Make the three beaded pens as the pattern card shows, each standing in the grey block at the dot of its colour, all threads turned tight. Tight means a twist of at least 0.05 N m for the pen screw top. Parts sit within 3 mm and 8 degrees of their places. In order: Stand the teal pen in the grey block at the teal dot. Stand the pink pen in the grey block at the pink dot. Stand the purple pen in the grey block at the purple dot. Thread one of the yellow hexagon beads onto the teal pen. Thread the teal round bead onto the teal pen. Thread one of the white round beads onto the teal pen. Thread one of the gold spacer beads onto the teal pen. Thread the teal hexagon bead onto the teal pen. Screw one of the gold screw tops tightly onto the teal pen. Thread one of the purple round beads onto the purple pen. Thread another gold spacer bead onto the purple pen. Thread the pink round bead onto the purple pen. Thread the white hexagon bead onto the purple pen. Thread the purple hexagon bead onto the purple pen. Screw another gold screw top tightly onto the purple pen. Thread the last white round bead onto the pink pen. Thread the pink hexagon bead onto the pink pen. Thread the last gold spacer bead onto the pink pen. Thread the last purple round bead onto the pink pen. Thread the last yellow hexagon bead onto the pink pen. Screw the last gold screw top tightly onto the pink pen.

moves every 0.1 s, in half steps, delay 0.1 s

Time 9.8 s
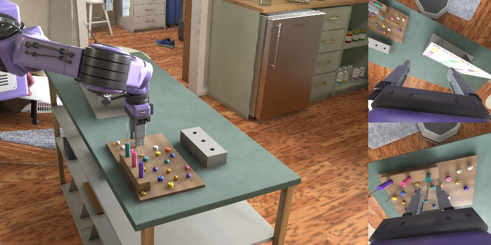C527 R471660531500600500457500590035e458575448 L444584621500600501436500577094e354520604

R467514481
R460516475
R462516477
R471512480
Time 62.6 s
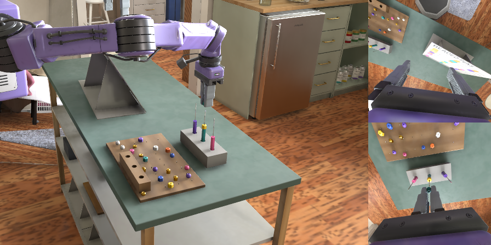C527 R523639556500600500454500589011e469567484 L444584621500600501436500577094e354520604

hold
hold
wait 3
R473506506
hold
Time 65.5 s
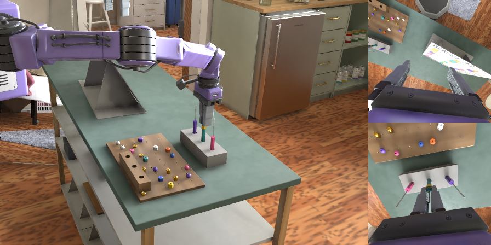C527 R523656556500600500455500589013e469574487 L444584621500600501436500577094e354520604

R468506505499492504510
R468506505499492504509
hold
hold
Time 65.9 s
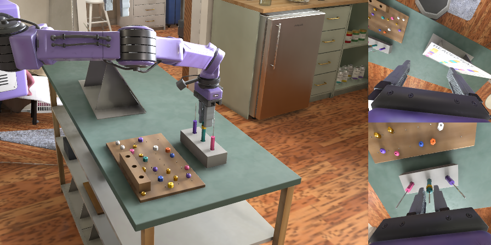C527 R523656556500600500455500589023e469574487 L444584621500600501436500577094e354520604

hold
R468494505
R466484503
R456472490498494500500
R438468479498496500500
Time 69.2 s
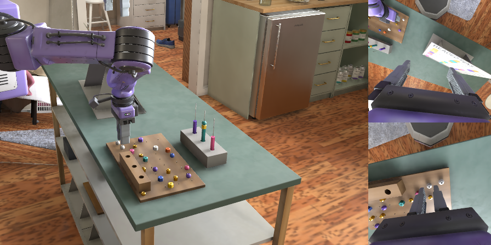C527 R457673552500600500457499590022e469573478 L444584621500600501436500577094e354520604

R499536496
R497526496
R497518496
R497510494
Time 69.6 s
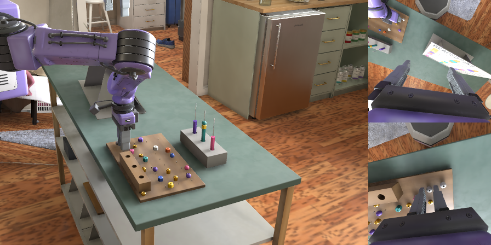C527 R457678552500600500457500590022e469575480 L444584621500600501436500577094e354520604

hold
hold
hold
R497502496498500498487
hold
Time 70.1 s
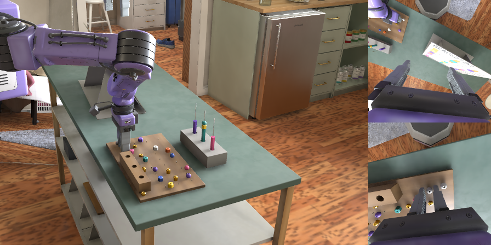C527 R457679552500600500457499590022e469575480 L444584621500600501436500577094e354520604

hold
hold
hold
R497496494
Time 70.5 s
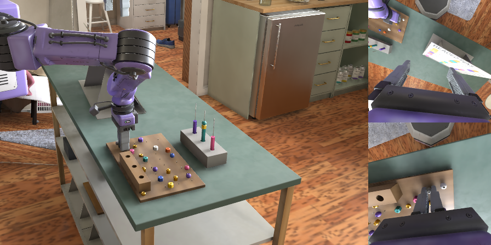C527 R457679552500600500457500590011e469575481 L444584621500600501436500577094e354520604

R499486494e500508516
R507462495e500498502
R522440497e499488494
R555426500e499476492
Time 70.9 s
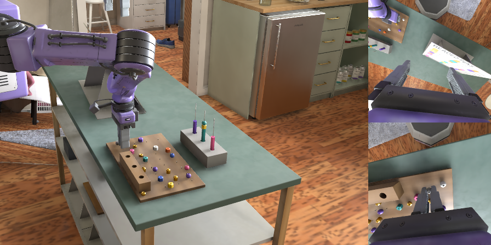C527 R458675552500600500457500590011e469575479 L444584621500600500436500577094e354520604

R585422502500498500500
R612424504
R624424504
R626424504e502488528
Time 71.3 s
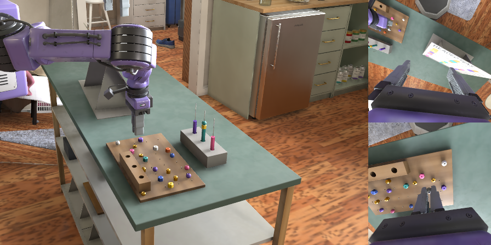C527 R471663553500600500456500590011e468570473 L444584621500600501436500577094e354520604

R626424502e506496540
R626424502498498498500
R626424502
R626426502
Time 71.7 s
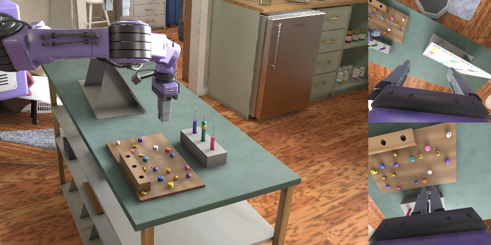C527 R492651554500600500456500590011e467568472 L444584621500600501436500577094e354520604

R622430503500498500500
R610448504498496500500
R594468507498494500500e508526612
R568486506498494500500
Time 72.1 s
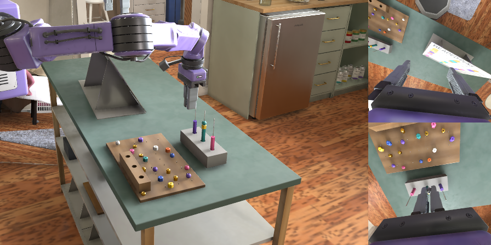C527 R511640556499600500454500589011e468565477 L444584621500600501436500577094e354519604

R541498504
R514504502
hold
hold
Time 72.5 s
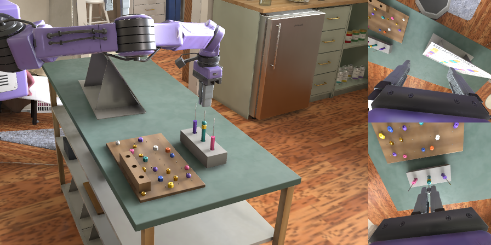C527 R522639556499600500454500589011e469567484 L444584621500600501436500577094e354520604

hold
hold
hold
hold
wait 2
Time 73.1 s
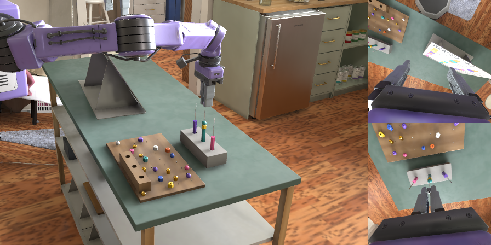C527 R522639556500600500455500589011e469567484 L444584621500600501436500577094e354520604

R472506504
hold
R472506504498492502500
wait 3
R474512504
R474520504
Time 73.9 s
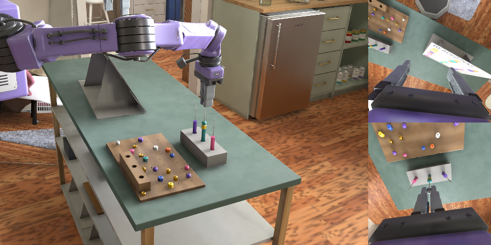C527 R522639556500600500455500589011e469567484 L444584621500600501436500577094e354520604

R472526504
R472528504
R472528504
R472528502
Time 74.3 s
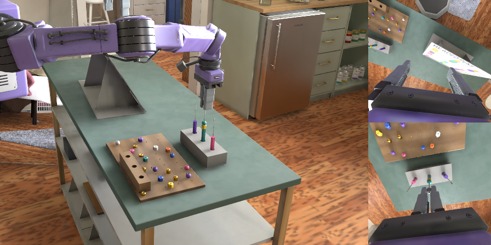C527 R522642556500600500455500589011e469568485 L444584621500600501436500577094e354520604

R472530502
R472534502
R472542502
R472546502
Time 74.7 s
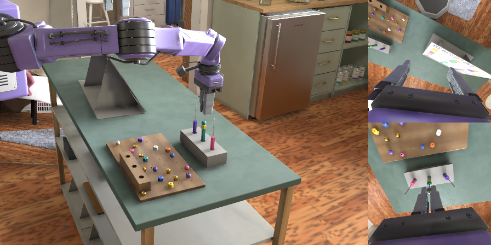C527 R522646556500600500455500589012e469569486 L444584621500600501436500577094e354520604

R472540504
R472532502498492502497
hold
hold
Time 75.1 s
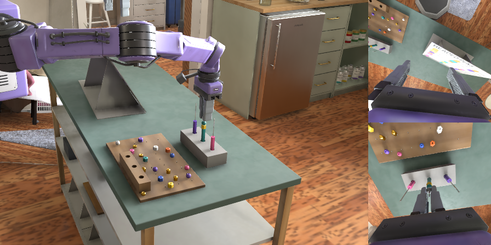C527 R522652556500600499454500589013e469571487 L444584621500600501436500577094e354520604

hold
hold
R470506504
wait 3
R468506503498494502510
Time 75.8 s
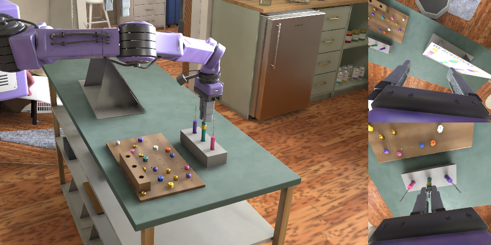C527 R523652556500600499454500589013e469571487 L444584621500600501436500577094e354520604

R468506503498494502507
hold
hold
R468504505
R470494504
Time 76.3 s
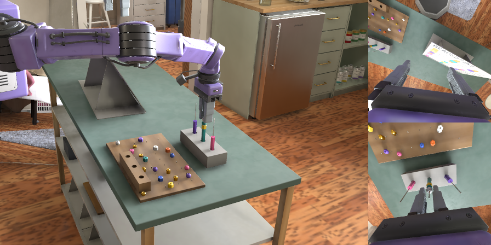C527 R523652556500600499455500589020e469571487 L444584621500600501436500577094e354520604

R468484501
R456472490500488500500
R440468476500482500500e500500500
R421482471500474500500e500502488
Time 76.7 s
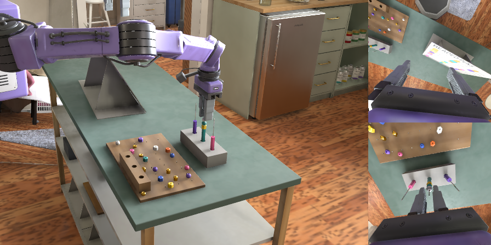C527 R522650556500600500455500589020e469570486 L444584621500600501436500577094e354520604

R407500471498466500500e500512486
R398522482498458502500
R398536492498456502500
R403542500498454502500
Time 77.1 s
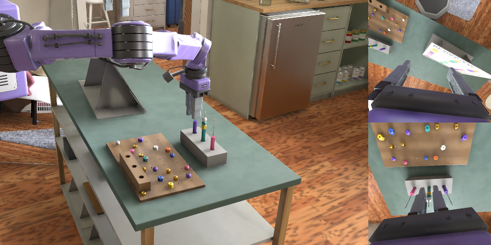C527 R508648552501600500439500579020e468569474 L444584620500600501436499577094e354520604

R409544501498456500500
R413544500498456500500
R411542501498456500500
R411542501500456500500
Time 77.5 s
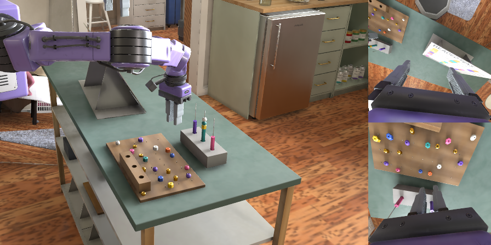C527 R496655553500600500423500564020e468570472 L444584621500600500436500577094e354520604

R411542501500456500500e508524541
R411544501500456500500e508528541
R411544501500456500500e508532543
R413548500500462500500
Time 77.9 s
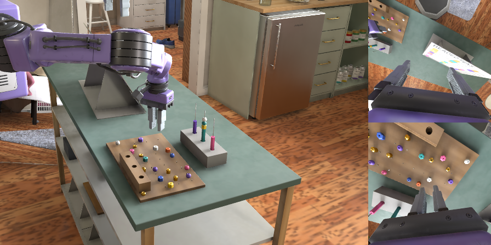C527 R482661554501600500410501543020e468573473 L444584621500600501436500577094e354520604

R417552502500470500500
R431548500
R449538499
R469524496
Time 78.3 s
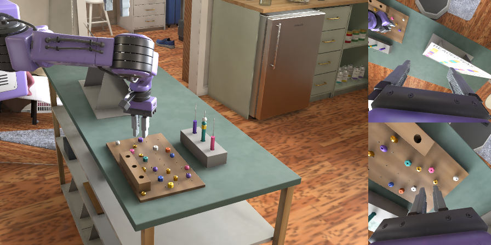C527 R469669555501600500403500526020e469576475 L444584621500600501436499577094e354520604

hold
R493506495
hold
hold
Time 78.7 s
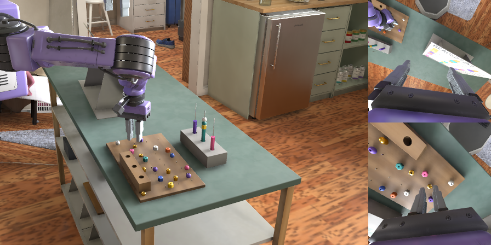C527 R466672555500600500403500525020e469577477 L444584621500600501436500577094e354520604

R497516496
R499532496
R499540494
R499536496
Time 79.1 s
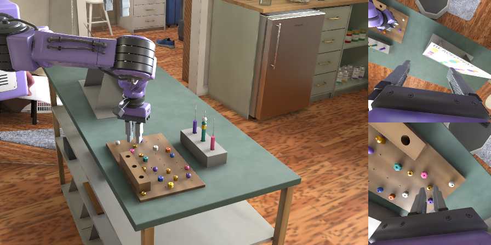C527 R466674555500600500403500525020e469577477 L444584621500600501436500577094e354520604

R497526494
R497518496
hold
hold
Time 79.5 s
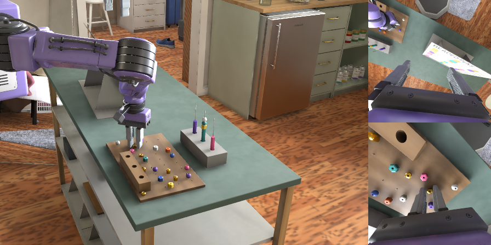C527 R466679556500600500403500525020e469579479 L444584621500600501436500577094e354520604

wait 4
R497502492
hold
hold
hold
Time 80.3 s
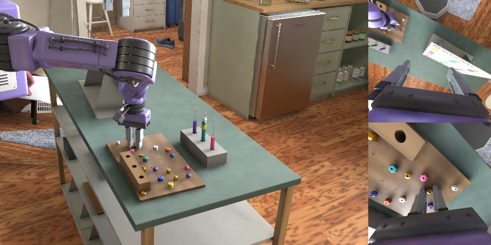C527 R466679555500600500403500525020e469579479 L444584621500600501436500577094e354520604

R499500496498500500488
hold
hold
hold
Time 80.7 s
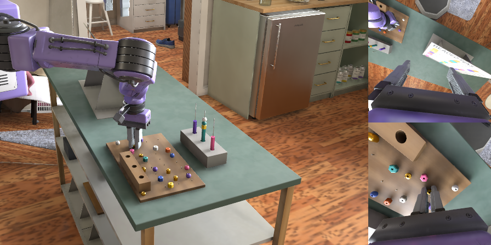C527 R466679555500600500403500525012e469579479 L444584621500600501436500577094e354520604

R497500494500500498496
R497496494
R497488494
R503466495500502500500e502496516
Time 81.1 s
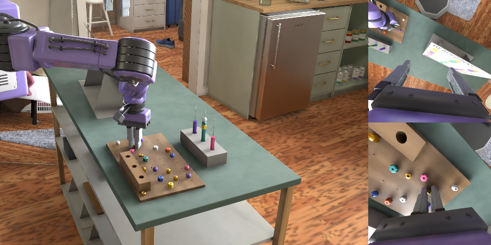C527 R466678555500600500403500525012e469579479 L444584621500600501436500577094e354520604

R514446496500506500500e501490510
R536432497500518500500e501486504
R558428496498530500500
R576432495498538500500
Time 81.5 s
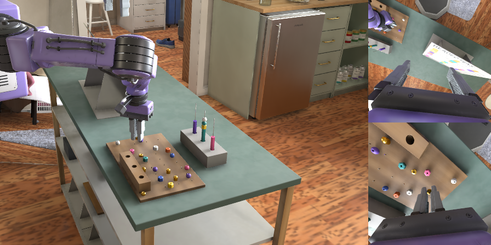C527 R469670555500600500405500530012e469577476 L444584621500600501436500577094e354520604

R584434496498542500500
R589436497500544500500
R589434497500544498500
R589434497500544498500
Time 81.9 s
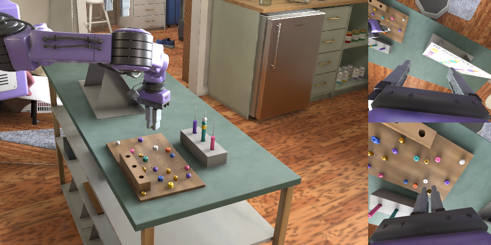C527 R483659555500600500414500551012e468572473 L444584621500600501436500577094e354520604

R588434495498544498500e505492550
R588434495498544500500
R588436495500544500500
R590438495500546500500
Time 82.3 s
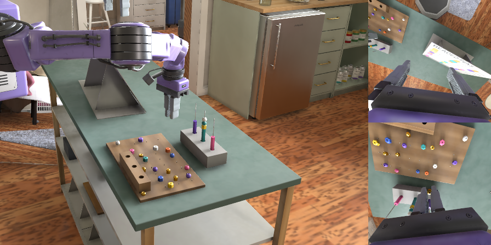C527 R497649555500600500429500571012e468569474 L444584621500600501436500577094e354520604

R589442497500542498500
R585456498498536498500
R577474501498526500500
R559490500498518500500
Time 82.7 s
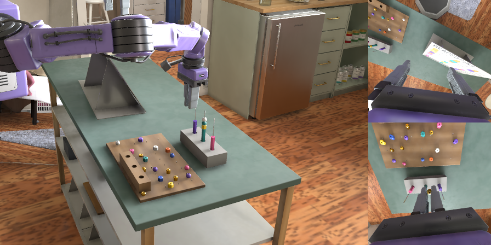C527 R512640556499600500447500585012e468565477 L444584621500600501436500577094e354520604

R536500499
R514502498
hold
hold
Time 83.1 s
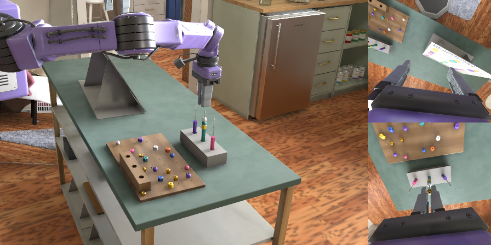C527 R521639556500600500454500589012e468565483 L444584621500600501436500577094e354520604

hold
hold
hold
hold
R476514501
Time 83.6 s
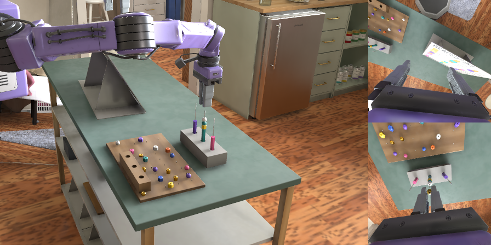C527 R521639556500600500454500589012e468565483 L444584621500600501436500577094e354520604

R476522501
R476528501
R476528501
R476528501e503536562
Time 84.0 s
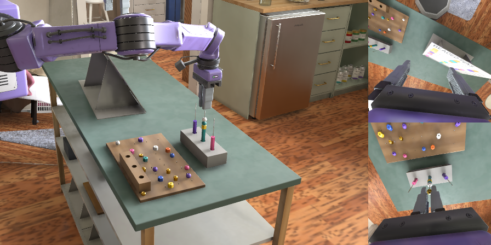C527 R521641556500600500454500589012e468566484 L444584621500600501436500577094e354520604

R476526499
R476532499
R476536499
R476534501
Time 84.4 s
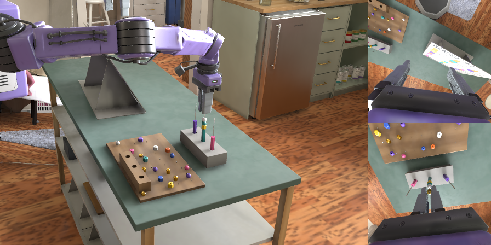C527 R521646556500600500454500589012e469569484 L444584621500600501436500577094e354520604

R478530501
hold
hold
R476506501
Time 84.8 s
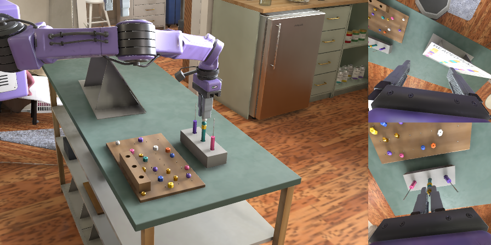C527 R521649556500600500454500589012e469570485 L444584621500600501436500577094e354520604

hold
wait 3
R472504504
hold
hold
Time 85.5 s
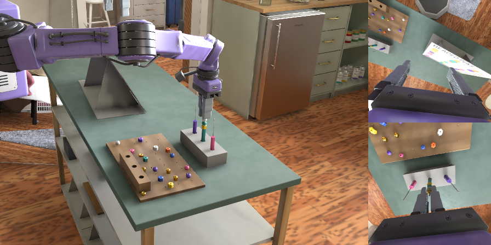C527 R522649556500600500454500589012e469570485 L444584621500600501436500577094e354520604

hold
hold
R474504502498494502510
hold
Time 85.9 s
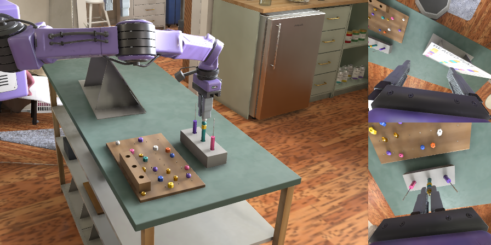C527 R521649556500600500454500589012e469570485 L444584621500600501436500577094e354520604

hold
hold
R474500502
R474488502
R467476493498500502500
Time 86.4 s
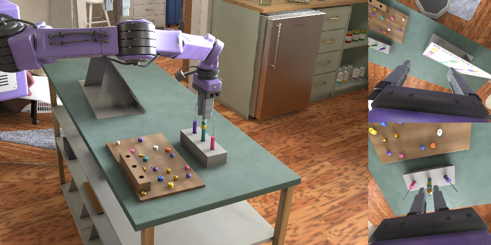C527 R521649556500600500454500589022e469570485 L444584621500600501436500577094e354520604

R450466479498508500500
R432474465500520500500e501496494
R419492457500532500500e499500480
R415518456498540500500
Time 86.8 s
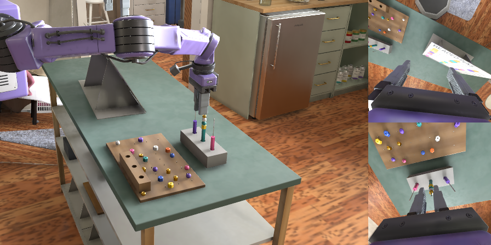C527 R517644553501600500461500592022e468567480 L444584621500600500436500577094e354520604

R417534459498544500500
R424544462498546502500
R432546463498548502500
R436546463498548502500
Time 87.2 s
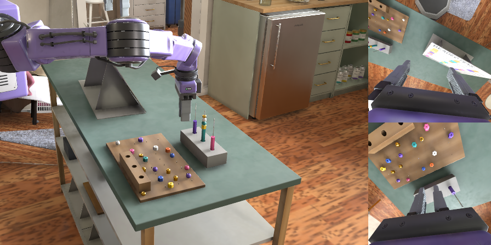C527 R504649548500600500484500599022e467566470 L444584621500600500436500577094e354520604

R438544464500548500500
R438544462500548500500e506516515
R436544463500548500500e506516513
R436546463498546500500e506514513
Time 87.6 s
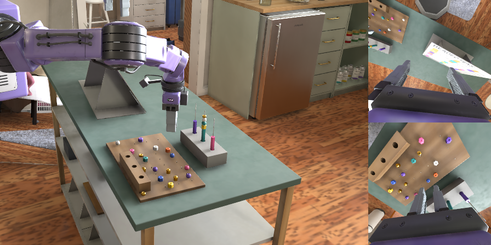C527 R493657542500600500514500599022e465568464 L444584621500600501436500577094e354520604

R436546465498546500500e507510517
R436550463498544500500e509514521
R434554463500538500500
R440554464500528500500
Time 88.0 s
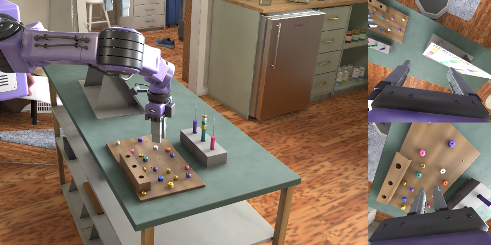C527 R485663538500600500536500593022e464569461 L444584621500600500436500577094e354520604

R451548471500516500500
R467534479
hold
R491508491
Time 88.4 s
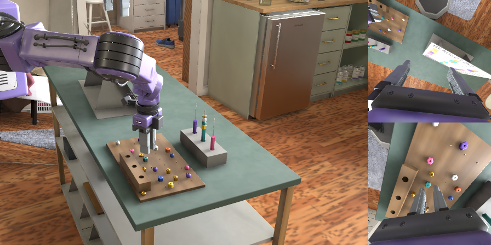C527 R478670535500600500544500590022e464571459 L444584620500600501436499577094e354519604

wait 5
R499502492
hold
hold
hold
R497516492
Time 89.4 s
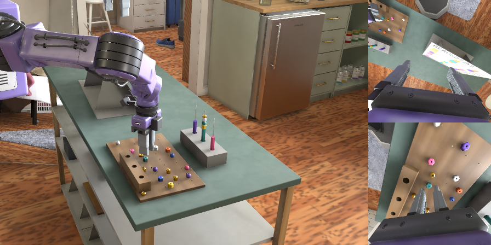C527 R477671535500600500544500590022e464572458 L444584621500600501436500577094e354519604

R497532492
R497538492
R499536492
R497526492
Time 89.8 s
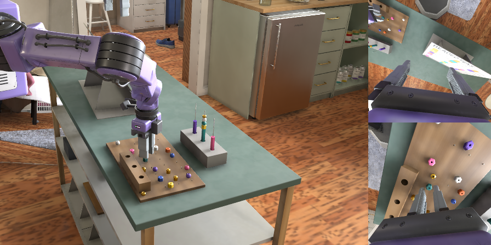C527 R477675534500600500544500590022e465573461 L444584621500600501436500577094e354519604

R497516492
R497508494
hold
hold
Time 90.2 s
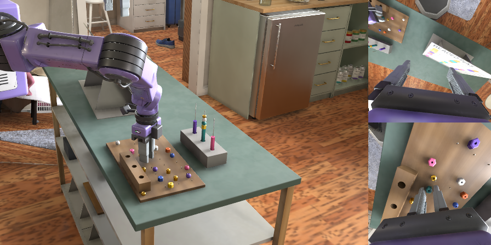C527 R477678534500600500544500590022e465573462 L444584621500600501436500577094e354519604

hold
R497502492498500500489
hold
hold
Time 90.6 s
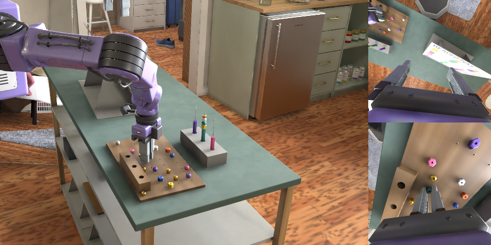C527 R477678534500600500544500590014e465573462 L444584621500600501436500577094e354519604

hold
R499500494500500498496
R499494494
R499484494
R501462496500496500500
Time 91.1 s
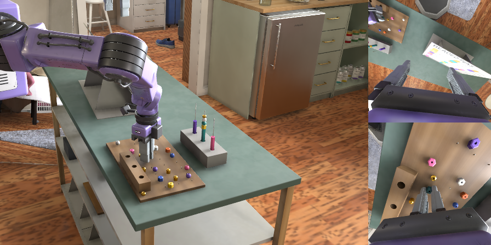C527 R477677534500600500544500590014e465573462 L444584621500600501436500577094e354519604

R510440499500492500500e505488520
R529430508498478500500e508486529
R547430517498466500500
R560434524498458500500
